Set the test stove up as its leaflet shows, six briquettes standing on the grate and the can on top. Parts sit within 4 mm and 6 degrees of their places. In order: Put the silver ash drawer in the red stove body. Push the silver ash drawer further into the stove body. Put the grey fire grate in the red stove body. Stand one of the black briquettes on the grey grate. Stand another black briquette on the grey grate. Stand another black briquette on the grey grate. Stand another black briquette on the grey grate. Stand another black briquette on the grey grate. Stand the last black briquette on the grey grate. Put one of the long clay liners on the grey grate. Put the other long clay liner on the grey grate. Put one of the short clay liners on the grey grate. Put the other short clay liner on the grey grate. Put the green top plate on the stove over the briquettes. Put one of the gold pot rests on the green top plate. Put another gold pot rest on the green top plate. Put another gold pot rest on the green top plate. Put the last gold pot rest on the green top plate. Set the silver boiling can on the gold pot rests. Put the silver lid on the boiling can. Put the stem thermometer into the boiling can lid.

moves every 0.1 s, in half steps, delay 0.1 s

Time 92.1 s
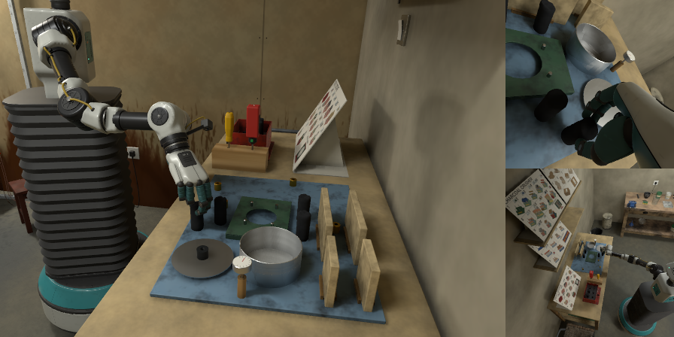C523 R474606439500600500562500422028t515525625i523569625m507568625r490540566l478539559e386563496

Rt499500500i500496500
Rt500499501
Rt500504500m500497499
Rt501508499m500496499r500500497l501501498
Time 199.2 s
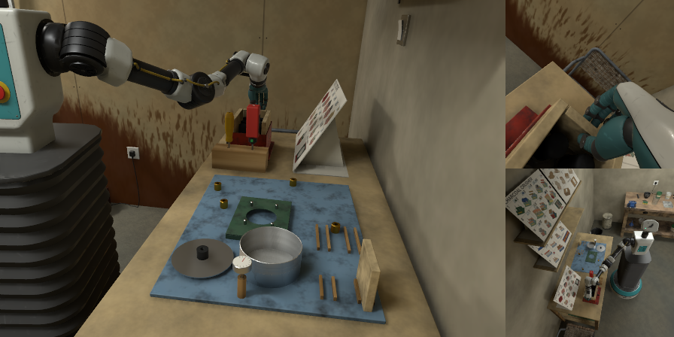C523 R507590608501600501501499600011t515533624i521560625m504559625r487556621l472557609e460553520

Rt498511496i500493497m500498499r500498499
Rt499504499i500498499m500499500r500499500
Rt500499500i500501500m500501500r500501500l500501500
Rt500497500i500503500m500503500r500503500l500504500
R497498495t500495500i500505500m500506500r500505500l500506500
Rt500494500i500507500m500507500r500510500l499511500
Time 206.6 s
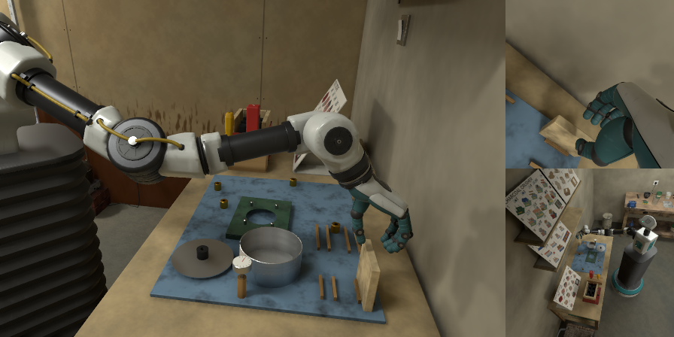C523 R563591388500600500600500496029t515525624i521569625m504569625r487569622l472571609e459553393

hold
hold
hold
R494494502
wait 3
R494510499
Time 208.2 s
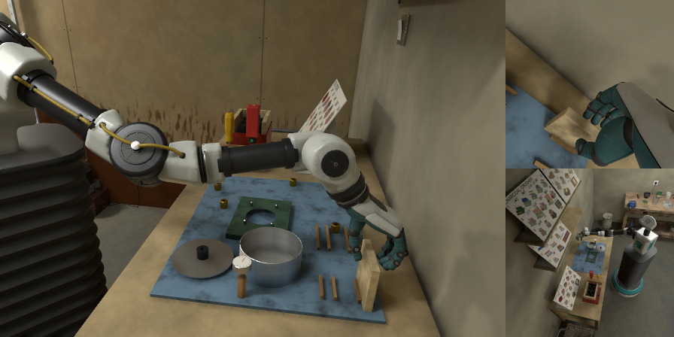C523 R563600387499600500600501496029t515525624i521569625m504569625r487569622l472571609e458556395

hold
Rt500506500i500496500m500495500r500495500l500495500
hold
Ri500496500m500495500r500495500l500495500
Rt500505500i500496500m500495500r500495500l500494500
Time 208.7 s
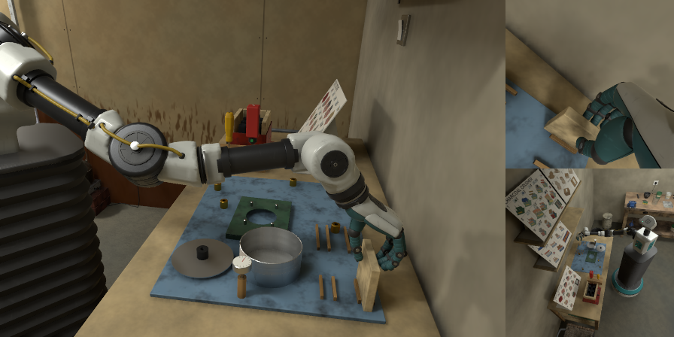C523 R563600387499600500600500496022t515529625i521566625m504565625r487566622l472568609e458556395

Rt500504500i500496500m500495500r500495500l500494500
Rt500504500i500496500m500495500r500495500l501494500
Rt500501500i500495500m500499500r500495500l501494500
Ri500499500m500499499r500496500
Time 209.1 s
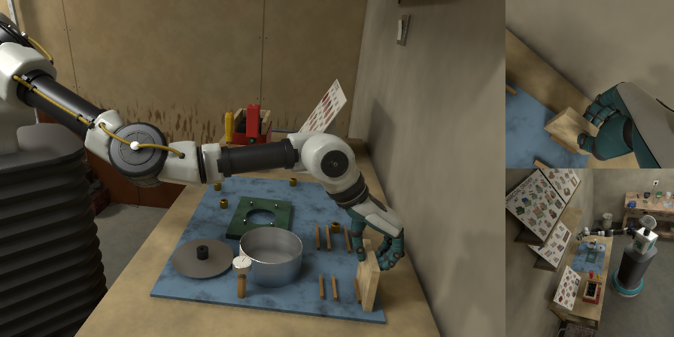C523 R563600387500600500600500496014t515533625i521562625m504561626r487560622l472561609e458556395

Rt501508498i500498499m500498499l500498500
Rt502516495i500496498m500496498
Rt502520493i499493497m500495498r501497499
Ri499492497
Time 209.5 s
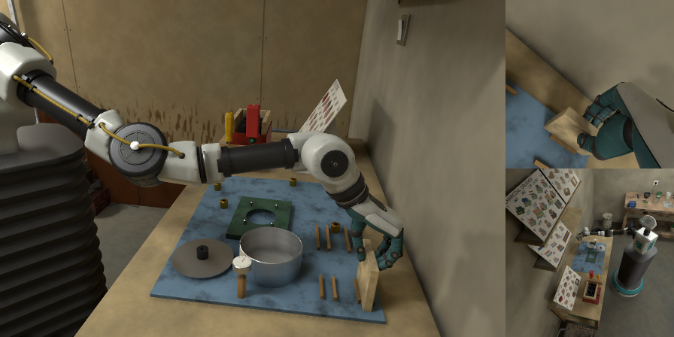C523 R563600387499600500600501496012t515533625i521561625m504560625r487558622l473557609e458556395

R496492501t501517494i499491497m500494498r501496499
R496478501
R495458503
R492434510501506497500
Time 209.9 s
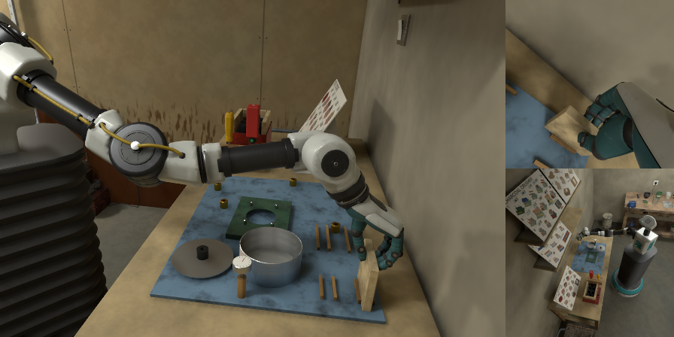C523 R563599387499600500600501496011t516535624i520561625m504560625r487558622l473557609e458555395

R488416518500512500500
R484408533500518500500
R481402547500524500500
R478404556500530500500t499517494m501495498
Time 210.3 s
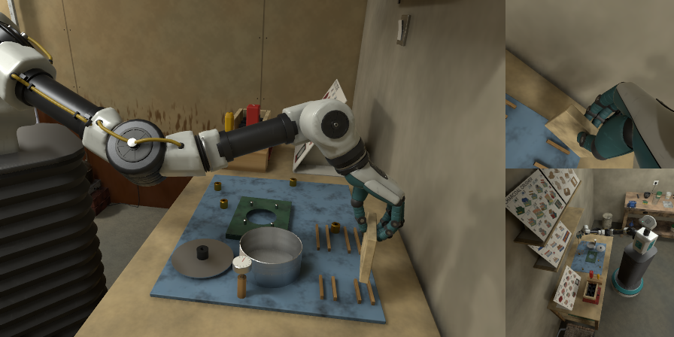C523 R562586390500600500599500490011t516535624i520562625m503559625r488556622l473557609e458554393

R477406559500534500500
R477412562501536502500
R476416565501536502500
R476424567498536501500
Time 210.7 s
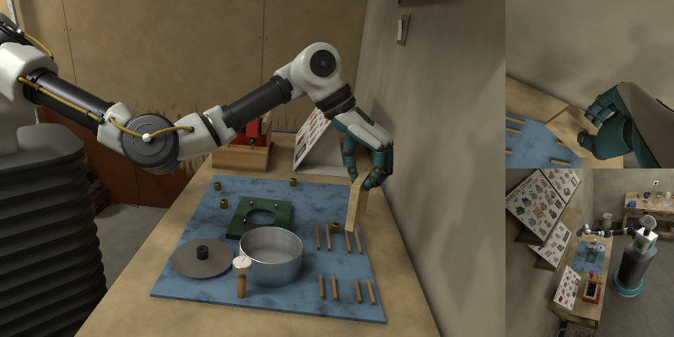C523 R558567402500600500595500468011t516535624i520562625m504559625r488556622l473557609e462552403

R476430567498538501500
R476436567501538502500
R476442567501536502500
R476448567498536501500t498516494
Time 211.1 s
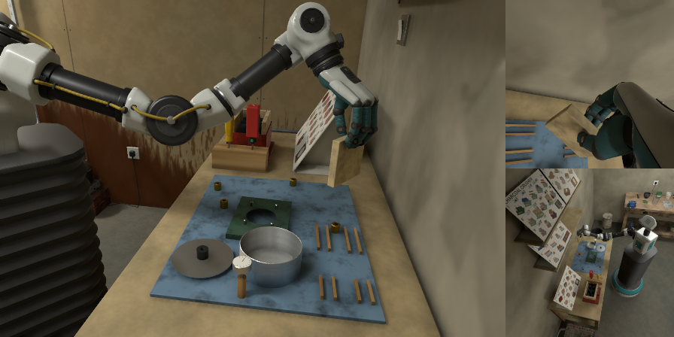C523 R554551417500600501580500440011t516535624i520562625m504559625r488556622l473557609e467546423

R475452566498536501500
R475456566498536501500
R475458563500536500500
R478466556500532500500
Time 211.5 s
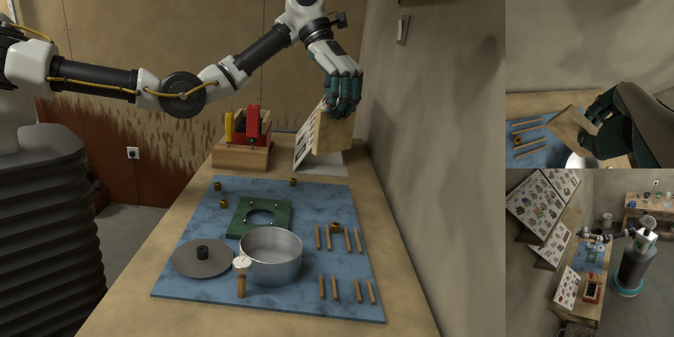C523 R549541431499600500561501421011t516534624i520562625m504559625r488556622l473557609e467536440

R483474546500526500500
R487480533500518500500
R487484523500512500500
R491490511500508500500
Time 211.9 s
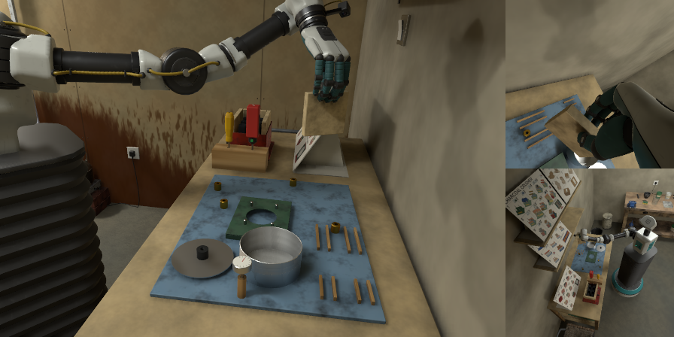C523 R546536441500600500545501411011t516534624i520562625m504559625r488556622l473557609e466526450

hold
hold
hold
Rt497516495i501491498r500497498
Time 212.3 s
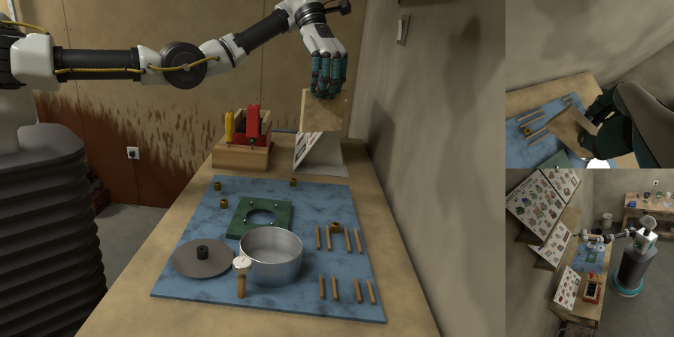C523 R545535443499600500541501409011t516534624i520562625m504559625r488556622l473557609e465524451

hold
R496498498
hold
hold
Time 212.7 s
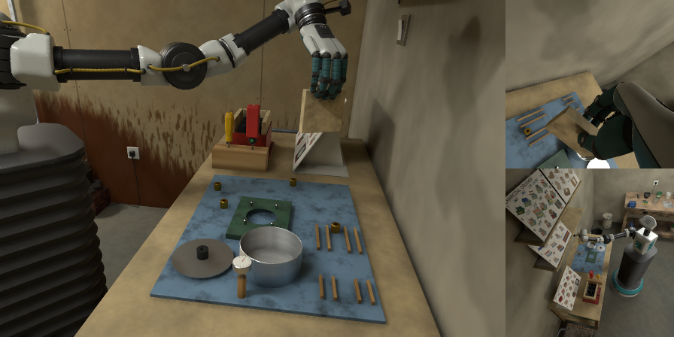C523 R545536442499600500542501409011t515534625i522561625m504559625r487557622l473557609e465525451

Rt498517494i499493498r501497499
hold
hold
B501503499
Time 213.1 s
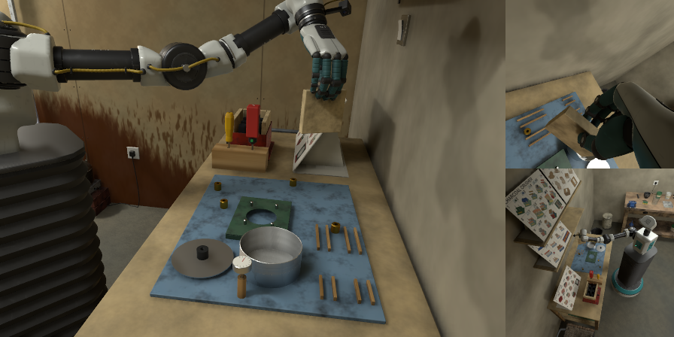C523 R546536442499600500542501409011t515534625i521561626m504559625r488557622l473557609e465525451

B503507497
B505512495
B507517494
B509522493
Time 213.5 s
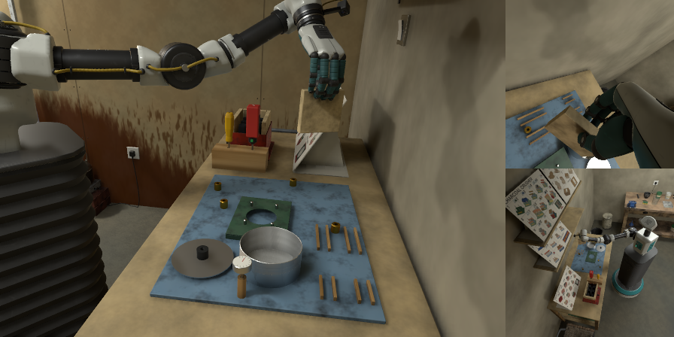C523 R544536444499600501541501409011t515534625i521561626m504559625r488557622l473557609e464525453

B512527491
B514532489
B516536487
B517541485
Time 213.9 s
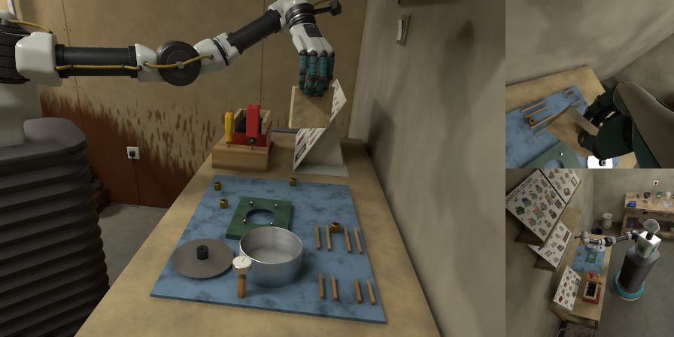C523 R540536452499600500538501407011t515534625i521561626m504559625r488557622l473557609e461525462

B519544484
B521548483
B522552482
R497496502 B524555481
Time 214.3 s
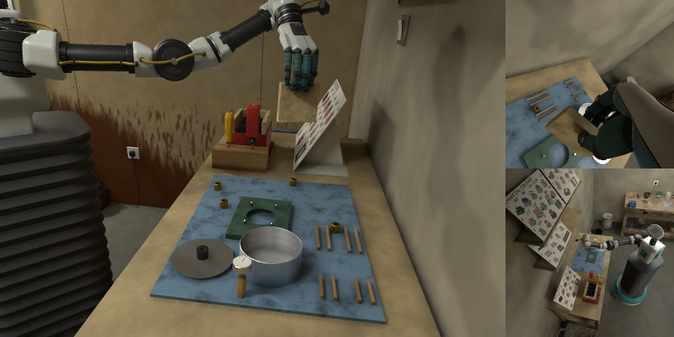C523 R533536463499600501533501406011t515534625i521561626m504559625r488557622l473557609e455525477

B525557480
B527561479
B527562478
B528564477
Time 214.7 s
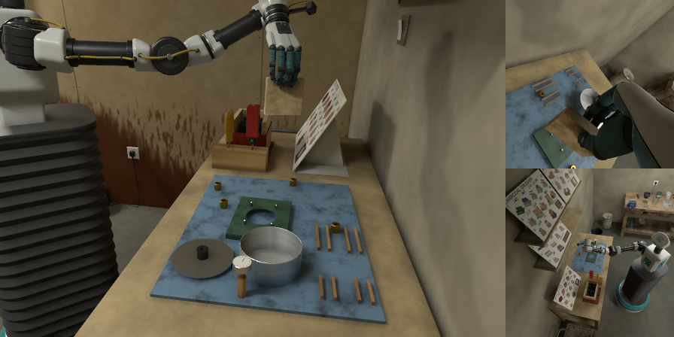C523 R526536479499600501527501404011t515534625i521561626m504559625r488557622l473557609e449525497

B528565477
B529567476
B530567476
B531568476
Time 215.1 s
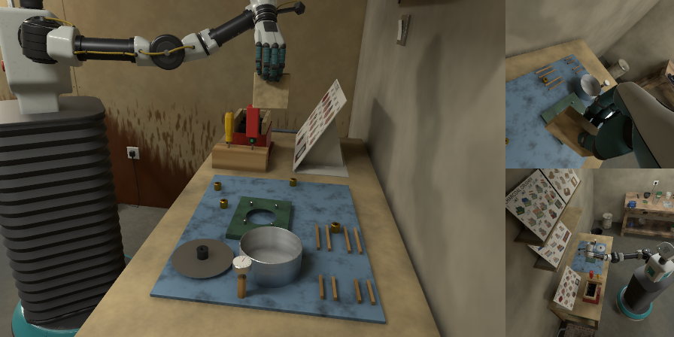C523 R519536496500600501520501402011t515534625i521561626m504559625r488557622l473557609e443525519

B530568476
B529567476
B529566477
B529566477
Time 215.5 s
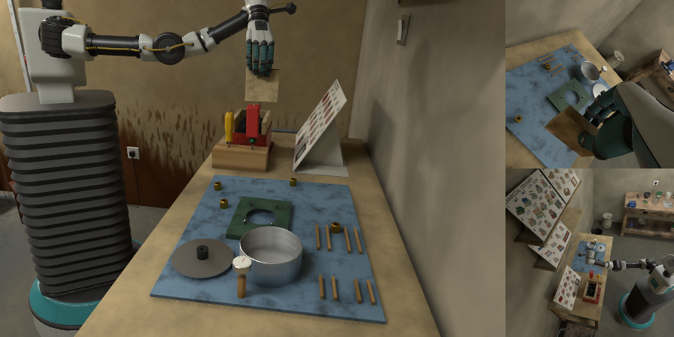C523 R513536516500600501513501401011t515534625i521561626m504559625r488557622l473557609e439525544

B528564477
B527562478
B526559479
B525557480
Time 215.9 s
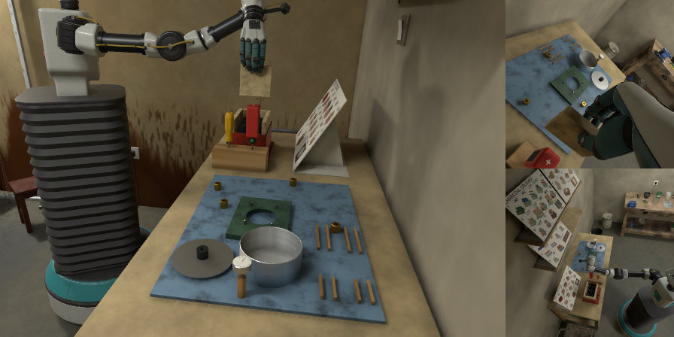C523 R509536534500600501506501400011t515534625i521561626m504559625r488557622l473557609e437525567

B524554481
B522551482
B520547483
B519544484
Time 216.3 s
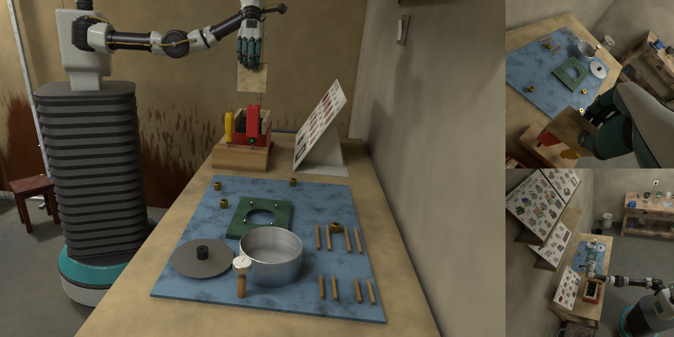C523 R506536550500600500501500400011t515534625i521561626m504559625r488557622l473557609e436525587

B518540486
B515536488
B513531489
B511527490
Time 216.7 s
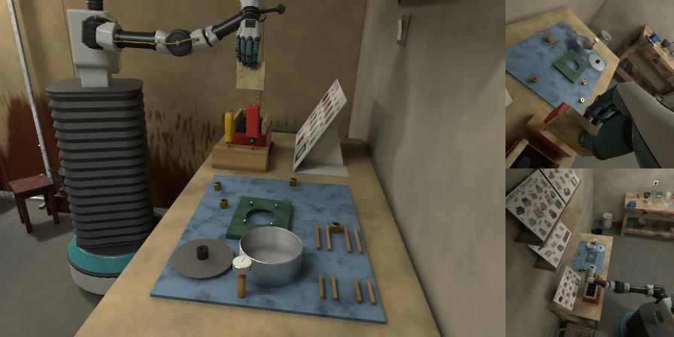C523 R505536561500600500496500400011t515534625i521561626m504559625r488557622l473557609e437525602

B509522492
B507516494
Rt499516495i500492497r500498499 B505511496
B503507498
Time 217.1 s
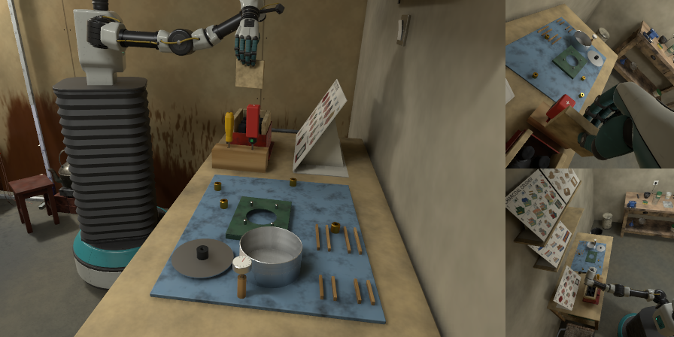C523 R504536566500600501494500400011t515534625i521561626m504559625r488557622l473557609e437525610

hold
hold
hold
hold
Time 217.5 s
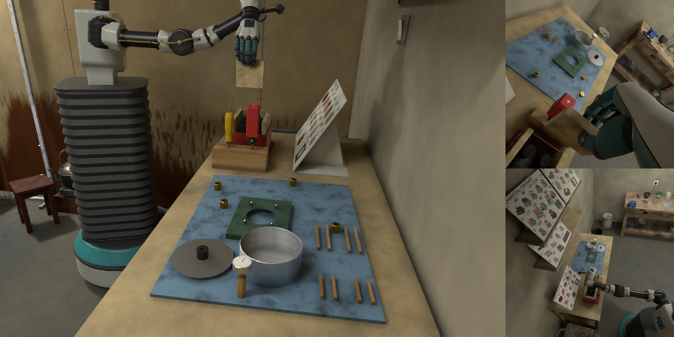C523 R504536567500600501494501400011t515534625i522561625m504559625r487557622l473557609e437525612

hold
hold
hold
hold
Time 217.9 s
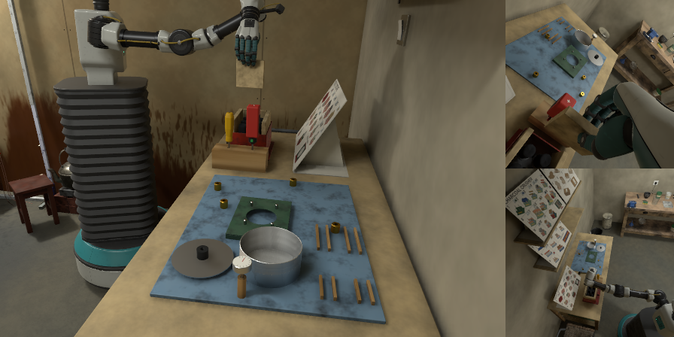C523 R504536567500600501494501400011t515534625i522561625m504559625r487557622l473557609e437525612

R493518497502498499500
R491544494
R492570496501498497500
R493580497501498497500
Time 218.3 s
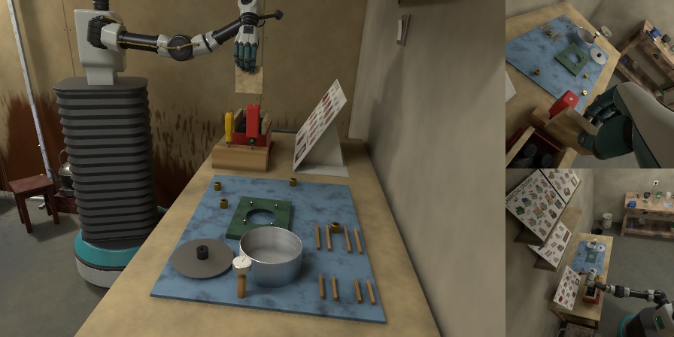C523 R503543566500600501495501400011t515534625i522561625m504559625r487557622l473557609e436530611

R494580499
R494570499
R496554501
R497536502
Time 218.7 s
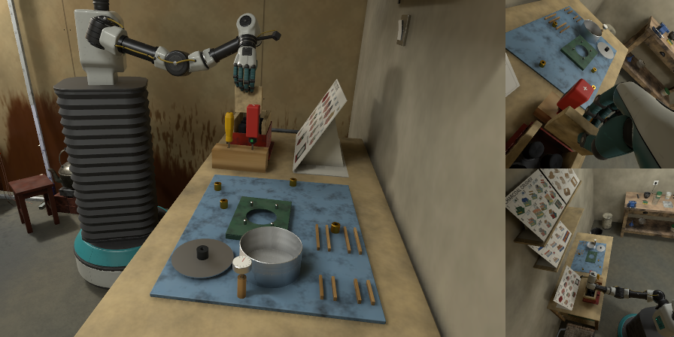C523 R503560566501600502496502400011t515534625i522561625m504559625r487557622l473557609e433544609

R497514502
hold
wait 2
R497496502
Rt500517494
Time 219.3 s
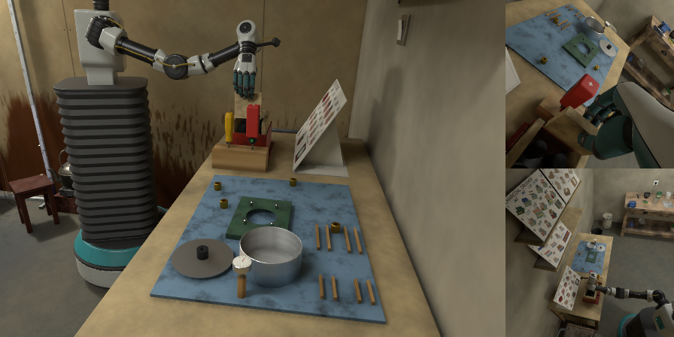C523 R503564566501600502496502400011t515534625i522561625m504559625r487557622l473557609e432548608

R498496504
hold
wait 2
R498502504500498500500
R499510506499498503500
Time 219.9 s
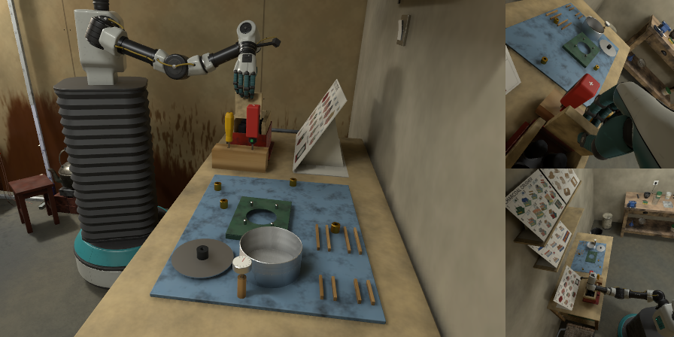C523 R503564566501600502496502400011t515534625i522561625m504559625r487557622l473557609e432548608

R499514506
R498510504
R497504502
hold
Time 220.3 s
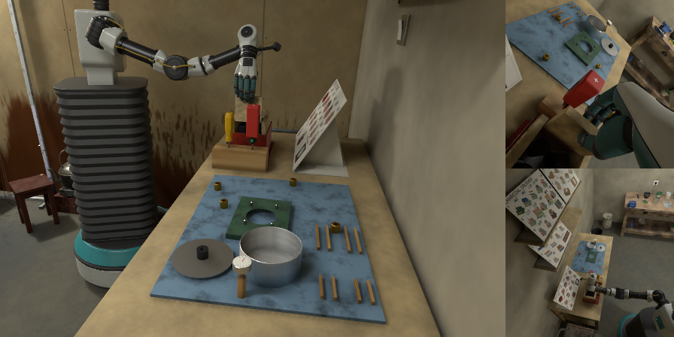C523 R504567567500600502497502400011t515534625i522561625m504559625r487557622l473557609e432549609

hold
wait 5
R496510501
R496528501
R497546502
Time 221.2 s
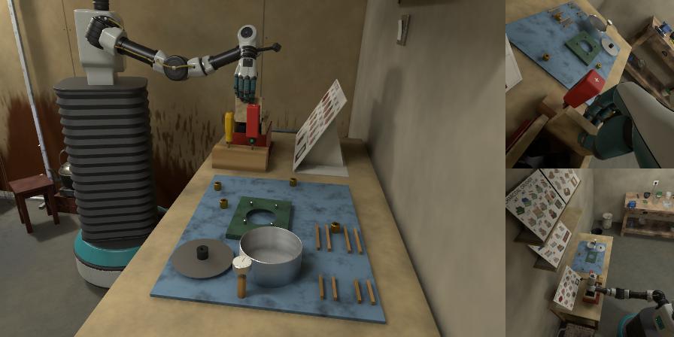C523 R504568567500600502497502400011t515534625i522561625m504559625r487557622l473557609e431549609

R498554501
R497560499
R496556498
R496544498
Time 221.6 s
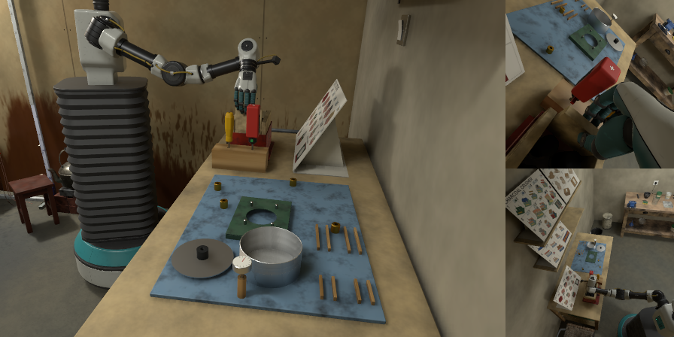C523 R504580566500600502497502400011t515534625i522561625m504559625r487557622l473557609e429555608

R496532501
R496518501
R497508502
R498500501
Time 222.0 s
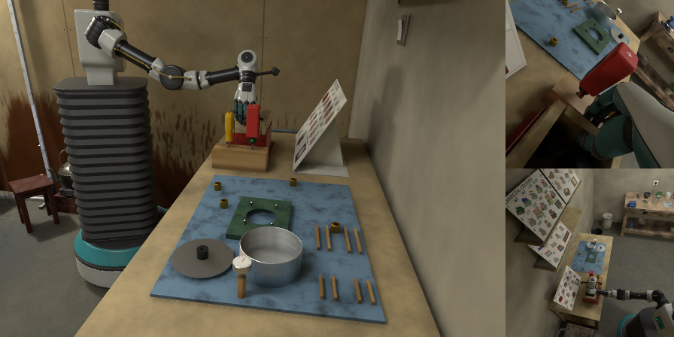C523 R503589566500600502497502400011t515534625i522561625m504559625r487557622l473557609e427558608

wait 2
Rt500512496i499494498m500495498r500498499
Rt500504499i500498499m500498499r500499500
Rt500499500i500501500m500501500r500501500l500501500
Rt500497500i500503500m500504500r500504500l500504500
Rt500496500i500505500m500506500r500505500l500506500
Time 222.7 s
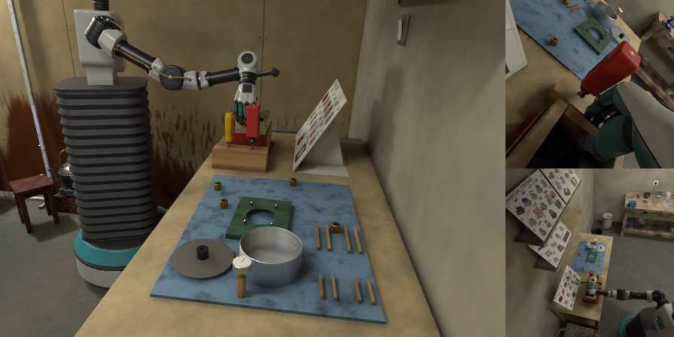C523 R504590566500600502497502400013t515533625i522561625m504560625r487558622l473557609e427558608

Rt500493499i500508500m500507500r500509500l499511500
Rt500495499i500504500l500508500
Rt500497500i500501500m500502500l500506500
R497492502
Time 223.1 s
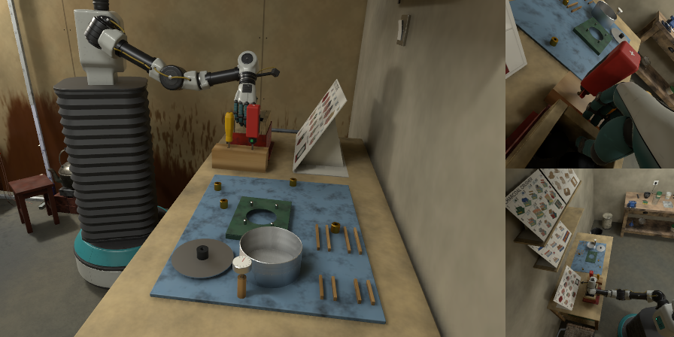C523 R504590566500600502497502400026t515527624i522569625m504567625r487566622l472567610e427558608

R497478502t500501500
R497458502
R496436501
R496422501
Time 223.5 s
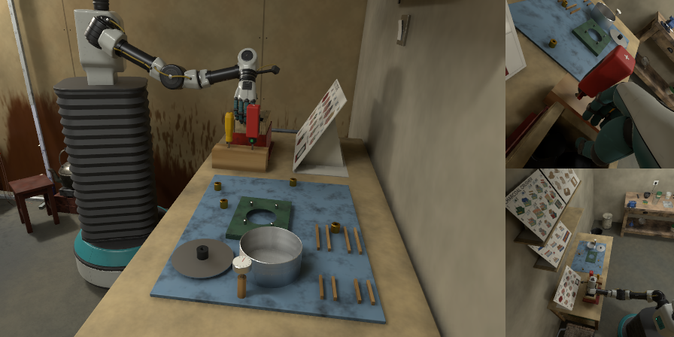C523 R504586566500600502497502400025t515527624i522567625m504567625r487568622l472569609e428557608

R497410502
R497406502
R497412502
R497424502
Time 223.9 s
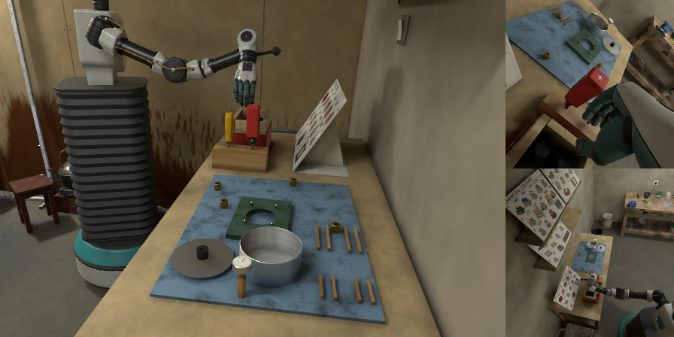C523 R504568566500600502497502400025t515527624i522567625m504567625r487568622l472569609e431549608

R498444501
R498458501
R497478502
R497488502
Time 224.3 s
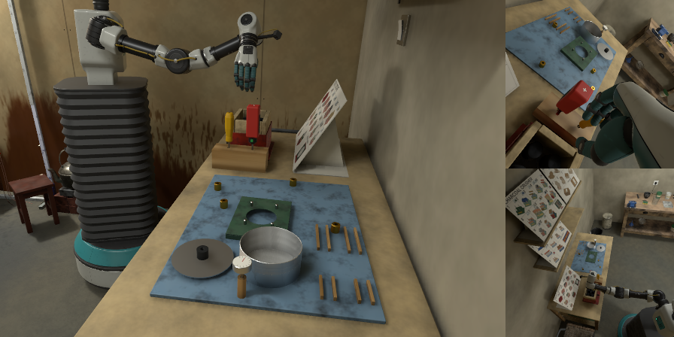C523 R504556566500600502497502400025t515527624i522567625m504567625r487568622l472569609e434542609

hold
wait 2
Rt499496501i500505501m500502500r500499499
Rt499484503i501518503m500512502r501488493l501494498
Rt500471501i501529501m501526502r502477476l505478487
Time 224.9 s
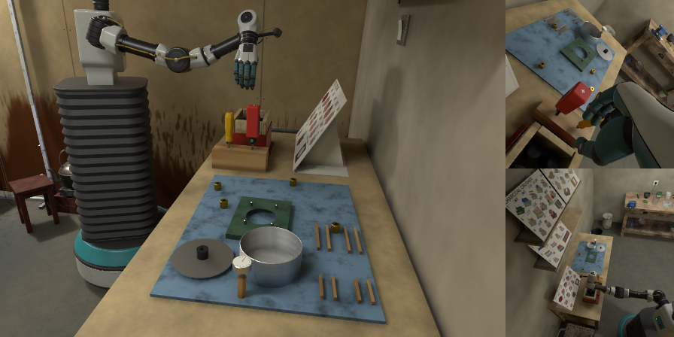C523 R504555566500600502497502400026t515527624i522568625m504567625r487567622l472569609e434541609

Rt500467498i502529499m502532501r502474457l507469468
Rt501475496i501520497m502528498r503486457l506476459
Ri501511497r501495472l502492466
Rl500500483
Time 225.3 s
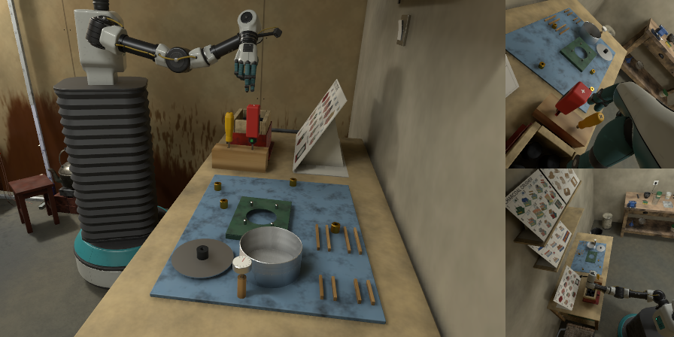C523 R504555566500600501497501400092t515493624i523601626m506600627r490540581l479538580e434541609

Rr500500497l500502492
Rr500501496
B500499500
Rr500500498l500500499 B499496501
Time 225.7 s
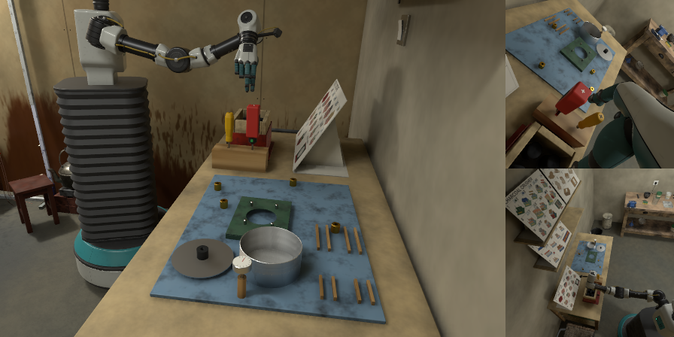C523 R504555566500600502497501400096t515488623i523602626m506606625r490540569l479539561e434541609

Rr500500499 B498491502
B497487502
B496483503
B495479504
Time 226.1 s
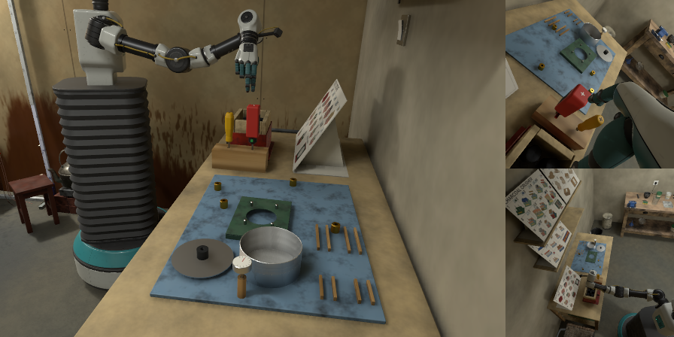C523 R504555563500600501497501400096t515488623i523602626m506606625r490540567l479539560e434541606

B494475505
B494471506
B493468506
B492464507
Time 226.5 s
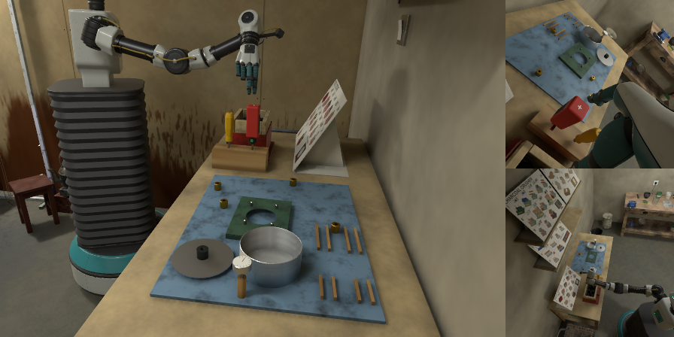C523 R505555554500600501499501400096t515488623i523602626m506606625r490540566l479539560e435541596

B491461507
B491459508
B491457508
B490455509
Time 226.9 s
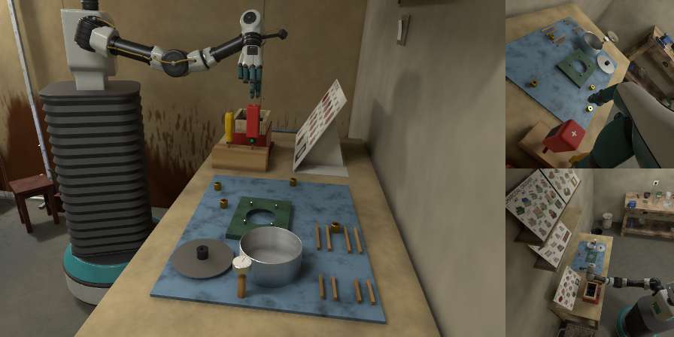C523 R508555541500600502501502400096t515488623i523602626m506606625r490540566l479539560e437541581

B490454509
B489452509
B489451509
B489450509
